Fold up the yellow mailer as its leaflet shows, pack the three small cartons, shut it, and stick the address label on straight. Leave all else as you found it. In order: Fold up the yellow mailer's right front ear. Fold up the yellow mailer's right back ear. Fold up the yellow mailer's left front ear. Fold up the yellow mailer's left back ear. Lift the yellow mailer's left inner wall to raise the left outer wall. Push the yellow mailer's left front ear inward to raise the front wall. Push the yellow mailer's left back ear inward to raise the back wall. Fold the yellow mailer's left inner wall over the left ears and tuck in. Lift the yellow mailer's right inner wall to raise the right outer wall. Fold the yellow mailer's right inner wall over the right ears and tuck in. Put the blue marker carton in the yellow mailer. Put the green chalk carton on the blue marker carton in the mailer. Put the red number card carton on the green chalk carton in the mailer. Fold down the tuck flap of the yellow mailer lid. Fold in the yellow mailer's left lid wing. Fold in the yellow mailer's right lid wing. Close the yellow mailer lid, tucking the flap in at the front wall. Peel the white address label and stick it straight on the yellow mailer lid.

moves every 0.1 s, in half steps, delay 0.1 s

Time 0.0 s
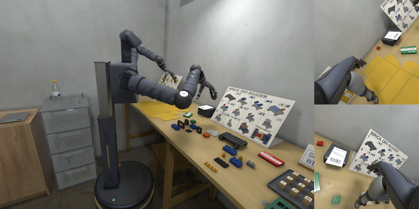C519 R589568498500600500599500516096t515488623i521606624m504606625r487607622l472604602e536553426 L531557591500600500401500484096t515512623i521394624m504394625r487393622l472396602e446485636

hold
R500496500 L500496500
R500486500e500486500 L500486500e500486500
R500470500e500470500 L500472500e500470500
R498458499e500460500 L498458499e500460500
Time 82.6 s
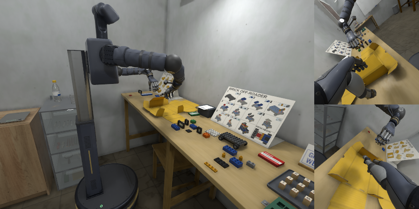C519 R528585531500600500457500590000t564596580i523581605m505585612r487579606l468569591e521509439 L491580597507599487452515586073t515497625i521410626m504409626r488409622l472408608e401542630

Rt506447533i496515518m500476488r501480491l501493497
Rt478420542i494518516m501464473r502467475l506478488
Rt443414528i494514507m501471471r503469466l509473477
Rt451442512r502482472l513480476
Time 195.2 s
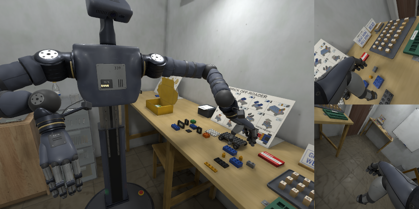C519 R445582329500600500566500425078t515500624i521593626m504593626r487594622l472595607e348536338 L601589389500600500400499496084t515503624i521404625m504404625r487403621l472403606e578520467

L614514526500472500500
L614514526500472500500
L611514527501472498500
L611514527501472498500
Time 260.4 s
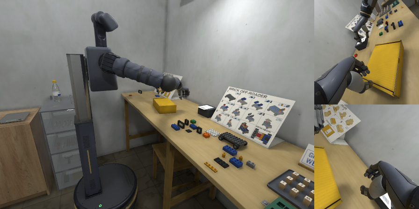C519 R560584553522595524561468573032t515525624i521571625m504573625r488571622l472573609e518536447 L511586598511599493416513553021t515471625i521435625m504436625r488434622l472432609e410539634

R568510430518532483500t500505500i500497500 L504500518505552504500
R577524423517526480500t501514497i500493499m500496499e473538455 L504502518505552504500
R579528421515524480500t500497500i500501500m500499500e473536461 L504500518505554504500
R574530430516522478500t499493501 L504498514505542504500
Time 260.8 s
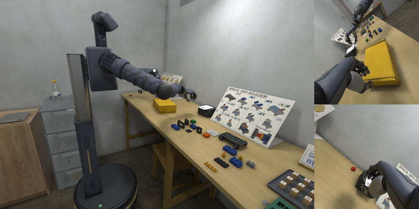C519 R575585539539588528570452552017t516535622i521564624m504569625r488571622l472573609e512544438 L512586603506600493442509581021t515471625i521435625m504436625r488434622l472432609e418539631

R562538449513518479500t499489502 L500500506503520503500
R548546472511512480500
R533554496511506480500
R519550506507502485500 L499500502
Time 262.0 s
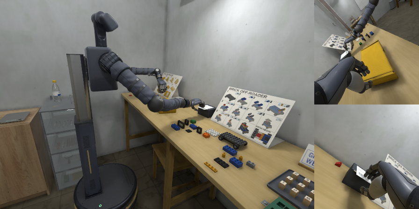C519 R590599530558574533564433537031t515524624i521569625m504570625r488571622l472573609e501564440 L512585604503600494454507589021t515471625i521435625m504436625r488434622l472432609e424538628

L497498497
hold
L499498497
hold
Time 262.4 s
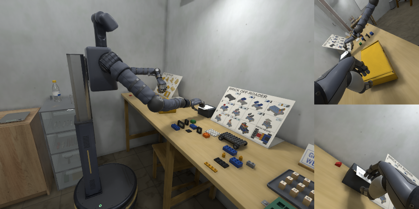C519 R590599530558574533564433537031t515524624i521569625m504570625r488571622l472573609e501564440 L512585604503600494454507589021t515471625i521435625m504436625r488434622l472432609e424538628

hold
R511502504t500501500m500499500r500498500l500499500
R523502508t500505500i500497500m500495500r500495500l500495500
R526502511r500495500
R521500511i500497500m500495500r500494500l500495500
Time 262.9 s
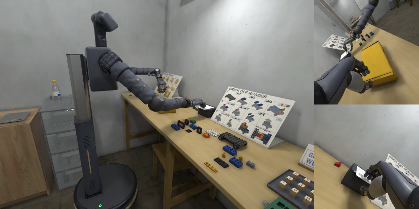C519 R593599531558574533564433537026t515527624i521568625m504567625r488567622l472570609e502564443 L512585603503600494454507589021t515471625i521435625m504436625r488434622l472432609e424538628

R512500508t500503500i500497500m500495500r500494500l500495500
Rt500503500i500497500m500495500r500494500l500495500
Rt500503500i500497500m500495500r500494500l500494500
Rt500503500i500497500m500495500r500494500l500494500
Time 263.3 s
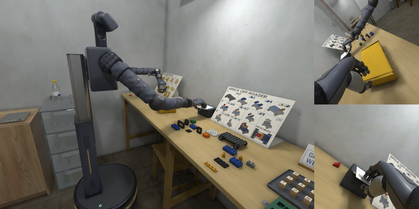C519 R595599533558574533564433537017t515531624i521564625m504561625r488560622l472564609e503563446 L512585604503600494454507589021t515471625i521435625m504436625r488434622l472432609e424538628

Rt500504500i500497500m500495500r500494500l500494500
Rt500504500i500496500m500498500r500494500l500494500
Rt500504500m500500499r500495500l500494500
Rt500504500i500496500m500501499
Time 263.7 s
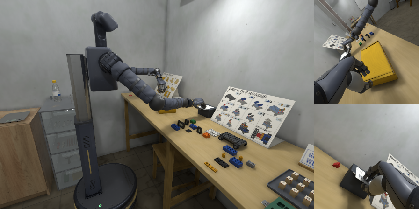C519 R595599533559574533564433537009t515535624i521560625m504558626r488553622l472556610e503563446 L512585604503600494454507589021t515471625i521435625m504436625r488434622l472432609e424538628

Rt499500500i500496500m500501500r500499499
Rt500499500
Ri500496501
R500500500i500496500
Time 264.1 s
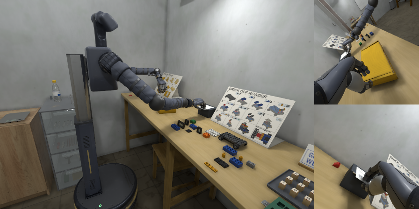C519 R595599533559574533564433537008t515535624i521556625m504559625r487553622l472553609e503563446 L512585604503600494454507589021t515471625i521435625m504436625r488434622l472432609e424538628

R502490501t500504499i500499499m500499500l500502500e508488494
R502480501t501509498i500498498m500498499e513480492
R504470501
R506464502t501509497i500498499m500498499r500499500
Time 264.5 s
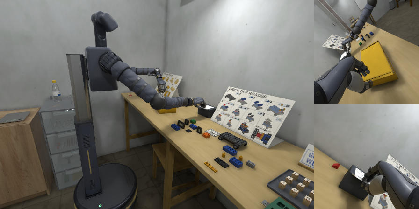C519 R595596533558574533564433537003t516538624i521554625m504557625r488552621l472554609e504561445 L512585603503600494454507589021t515471625i521435625m504436625r488434622l472432609e424538628

R504460501t500507498i500496499r500498499l500499500
R500452500i500495498m500498500
R494444498i499494498
R491436495t500505498i499494498m500497499
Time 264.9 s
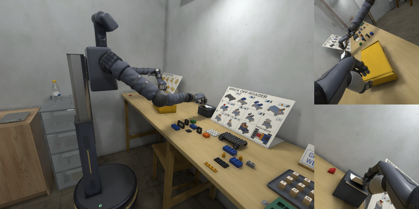C519 R596587533558574533564433537000t515542623i521554624m504556625r488551621l472554609e507557443 L512585604503600494454507589021t515471625i521435625m504436625r488434622l472432609e424538628

R488432492
R488434492e514458471
R491458495t501506498l500499500
R496486499
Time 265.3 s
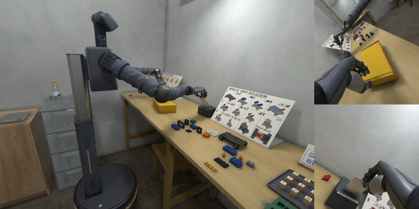C519 R594573532559574533564433537000t515542623i520553625m504555624r487551621l472554609e510549437 L512585603503600494454507589021t515471625i521435625m504436625r488434622l472432609e424538628

hold
hold
hold
hold
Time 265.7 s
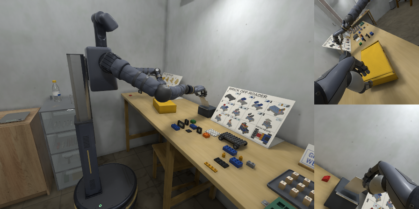C519 R593573532558574533564433537000t515542623i520553625m504555624r487551621l472553609e510547436 L512585603503600494454507589021t515471625i521435625m504436625r488434622l472432609e424538628

R499498502
hold
hold
hold
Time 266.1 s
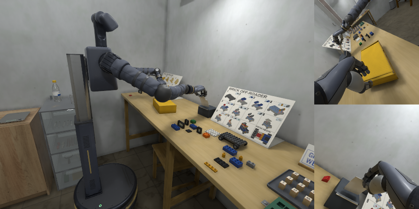C519 R593573532558574533564433537000t515542623i520553625m504555624r487551621l472553609e511547436 L512585603503600494454507589021t515471625i521435625m504436625r488434622l472432609e424538628

R458496519500504500500
R414494541500508500500
R394494553500510500500e491528520
R395492553500510500500e494526530
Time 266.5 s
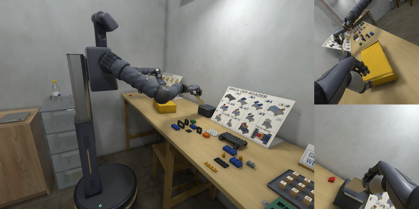C519 R582572537559574531566433534000t515542623i520553625m504555624r487551621l472553609e510550437 L512585603503600494454507589021t515471625i521435625m504436625r488434622l472432609e424538628

R396494551500510500500e493530540
R397496550500510500500e492532550
R397498550500510500500e489534558
R398498552500510500500e486536567
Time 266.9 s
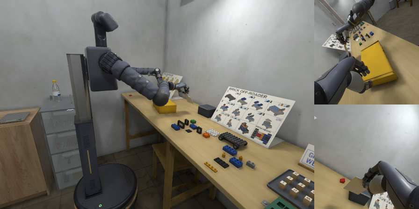C519 R560571548562574527568433529000t515542623i520553625m504555624r487551621l472553609e508556445 L512585603503600494454507589021t515471625i521435625m504436625r488434622l472432609e424538628

R398502552500510500500t501505499e479536573
R396506551499510502500e474536578
R397508550497510501500e470534583
R399508550498510499500e465532585
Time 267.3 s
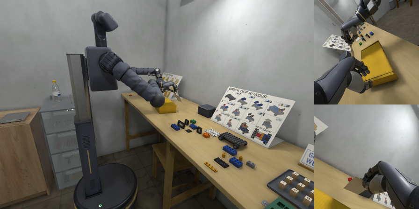C519 R538571559563574522570433524000t515542623i520553625m504555624r487551621l472553609e504564461 L512585604503600494454507589021t515471625i521435625m504436625r488434622l472432609e424538628

R399508550500510500500i500494498m501497499e458528587
R404508546500508500500e456522580
R439504530
R480502510500502500500
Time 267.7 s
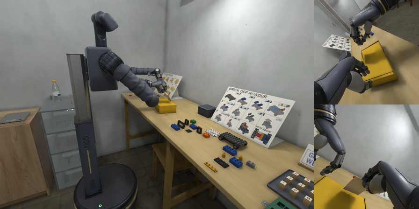C519 R517573569565574518571433520000t515542624i521553625m505555624r487551621l472553609e495570479 L512585604503600494454507589021t515471625i521435625m504436625r488434622l472432609e424538628

Rt500506498i499494498l501499500
R503500497
hold
hold
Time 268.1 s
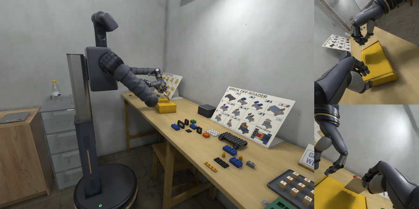C519 R516573569565574518572433519000t515542624i520553625m505555624r487551621l473552609e494571481 L512585603503600494454507589021t515471625i521435625m504436625r488434622l472432609e424538628

R500522494500496500500
R500544487500494500500
R497552484
R491550489500496500500t502510497i500496499
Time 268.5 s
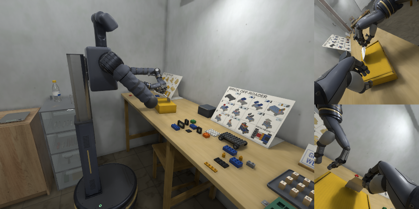C519 R516579568564574519571433521000t515541624i520552625m505554624r487551621l473552609e493572478 L512585604503600494454507589021t515471625i521435625m504436625r488434622l472432609e424538628

R485546493e492512487 L502500494
R483542494i500496498e490510492 L503500484504502501500
R482536496t501509497i500494498l500499500e489510496 L512500451509506503500
R485530495 L524500417515510507500
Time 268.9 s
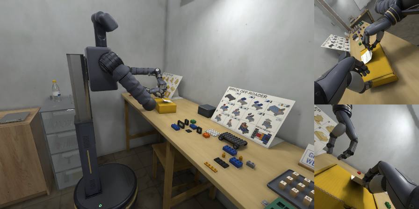C519 R513589566564574520571433522000t515542624i520553625m505554624r487551621l473552609e491575474 L512585601502600496455505589021t515471625i521435625m504436625r488434622l472432609e425538628

R489526494 L529506402515510507500e555488470
R491524495 L527510401511506504500
R488524498 L523518406
R488522498 L521522414
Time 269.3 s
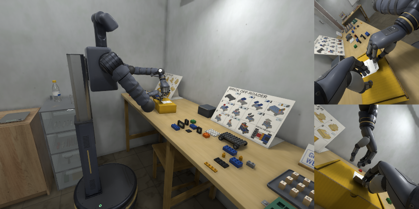C519 R511594565564574520571433522000t515542624i521553626m505554624r487551621l473551609e489577474 L518587581498600505460495592021t515471625i521435625m504436625r488434622l472432609e435536622

R494514498 L514516448
R500506500
hold
hold
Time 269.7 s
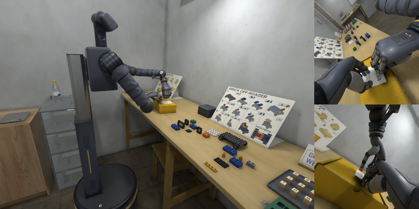C519 R509597565564574520571433522000t515541624i521553626m505553624r487551621l473551609e487578473 L520590571498600505460495592021t515471625i521435625m504436625r488434622l472432609e440539617

L499500502
hold
hold
R500500500 L500504500
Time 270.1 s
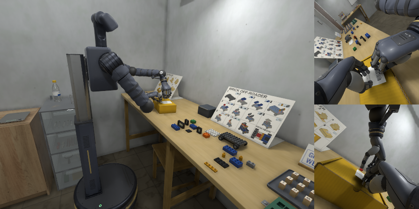C519 R509597565564574520571433522000t515541624i521553626m505553624r487551621l473551609e487578473 L520590572498600505460495592021t515471625i521435625m504436625r488434622l472432609e440539617

R496500499500498500500i500493497m499499501 L500508500
R494500498500496500500 L498510499
R494500498 L498510499
R494498498500498500500 L498510499
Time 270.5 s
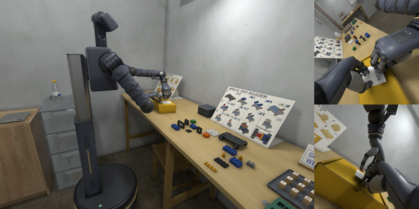C519 R509597565564574521570433523000t515541624i521553625m504553625r487551621l473551609e487578472 L520591572498600505460495592021t515471625i521435625m504436625r488434622l472432609e440539617

R494498498500496500500 L498514499
R496500499 L496522499
L496530499
L498528499
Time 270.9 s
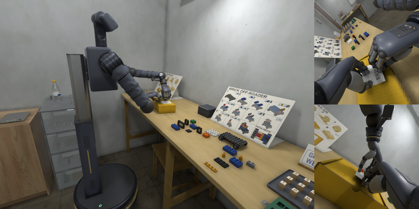C519 R508596565564574522570433524000t515541624i521553625m504553625r487551621l473551609e488578472 L520595571498600505460495592021t515471625i521435625m504436625r488434622l472432609e439541617

L498520499
L499510502
Rt499510496i499492497m501499499 Lm499498501
hold
Li500498501m499497501
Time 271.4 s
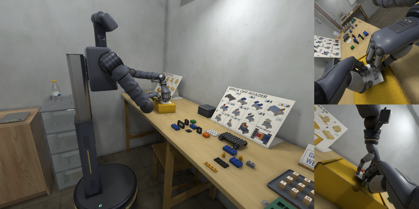C519 R508596565564574522570433524000t515541624i521553625m504553625r487551621l473551609e488578472 L520598571499600504460496592020t515471625i521437625m504437625r488434622l472432609e439543616

Rt499508498i499494498
Rt500503499i500498499m500499500 L499510502
R500498500t500499500i500501500m500501500r500501500l500501500 Lm500497501
R502498501t500498500i500502500m500502500r500503500l500503500 Li501497501
Rt500497500i500503500m500504500r500504500l500504500 Lm500496501
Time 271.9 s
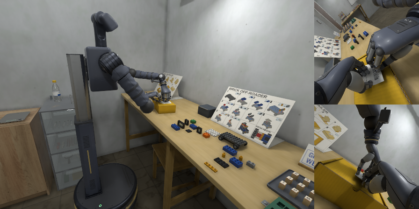C519 R508596565564574522570433524000t515540624i521554626m505554625r487551621l473551609e488578472 L520598571499600504460496592020t515471625i521437625m504436625r488434622l472432609e439543616

R502498501t500495500i500505500m500505500r500505500l500505500
R502496501t500486500i500512500m500512501r500509500l500515500 Li500496501
Rt500485500r500509500l500512500 Lm500497502
R496498501t499486499r500510501l501508500
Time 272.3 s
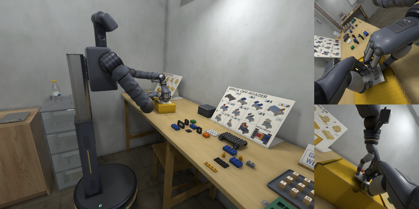C519 R509596565564574522570433524015t516533624i521563625m504563625r487559621l473562610e488578472 L520598571499600504460496592020t515471625i521437625m504435625r488434622l472432609e439543616

R490498499t499487500l500505500 Lm501497502
R486498497499500502500t499488500 Li500495502
R487500496t499490501r500502500
R487500496r500501500 Li500495501
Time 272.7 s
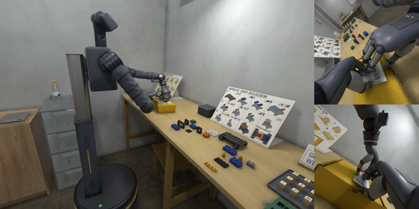C519 R507595565563574522570433524028t515524623i521567626m504567626r487567622l473569610e488578472 L520597571499600504460496592021t515471625i521436626m504435625r488434622l472432609e439543616

R485500495 Lm500498501
R479496495t499494502e497500503
R461480491497500509500t499495502e495500509 Lm499498501
R451462483491496520500e496502507 L497510503
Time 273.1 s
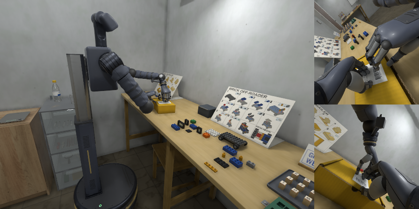C519 R503594563563574522570433524029t515523624i521567626m504567626r487568622l473570610e487579472 L520597571499600504460496592021t515471625i521435625m505435625r488434622l472432609e439543616

R475462468487484527500t500501501e518494472 L491498501
R508474452483472530500t501506500e542478432 L482490498
R526478441482462530500e555462407 L463492490i500499500
R531480439482460530500t500504499e555450398 L446500484i500503500m500501500e464496530
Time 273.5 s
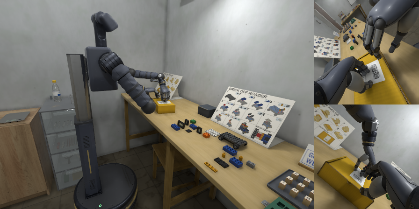C519 R499588556543588521577452541029t515523625i521567626m504567626r487568622l473570610e490577466 L517596571499600505460495592024t515471625i521431626m504433626r488434622l472432609e437543617

R534478438482460530500e554438396 L458512488i500504499m500502499
R540480438480460527500e550426396 L486514497
R560480436479464525500e543414398 L511500504
R579482429478470522500e535406404 L528486510
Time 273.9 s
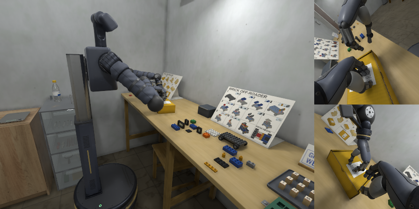C519 R506583542519597517568475569027t515526624i521567626m504567626r487568622l473570610e502564444 L510598569499600505460495592021t515471625i521435625m504435625r488434622l472432609e432543621

R588480428478472522500 L550480515
R580480432478474520500 L566486518
R548484459487484513500 L571500520
R515496486496494505500 L568512519
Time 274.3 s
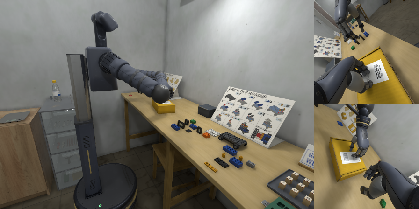C519 R523579527503600503556495583027t515526624i521567626m504567626r487568622l473570610e507546426 L522595572498600505460495592021t515471625i521435625m504435625r488434622l472432609e439541617

R500502500 L540520512
L513514504
L497488501
L492462506500498500500
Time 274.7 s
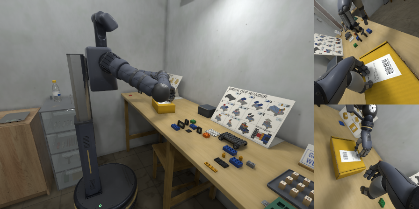C519 R523579526502600503554496584027t515526624i521567626m504567626r487568622l473570610e507544424 L529597574498600504460495592021t515471625i521436625m504436625r488434622l472432609e446541609

L476450528495486496500e462482550
L453454552492472493500
L437458567488464492500
L431460572486462491500
